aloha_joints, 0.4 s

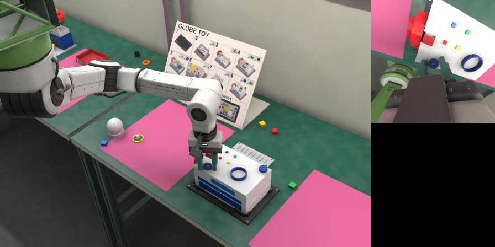R joints -45 62 98 104 -61 -90 -103, 720 -102 111, 0 0 -100, 67 -74 0, 34. Torso joints 535. Base. Camera 142 -854 1068, 43 64 -64, 78 -62 -8
[-0.777, 1.079, 1.703, 1.807, -1.063, -1.566, -1.803, 0.36, 0.535, 0.000, 0.000, 0.000]

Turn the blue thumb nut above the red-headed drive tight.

[-0.783, 1.071, 1.698, 1.808, -1.057, -1.573, -1.838, 0.13, 0.535, 0.000, 0.000, 0.000]
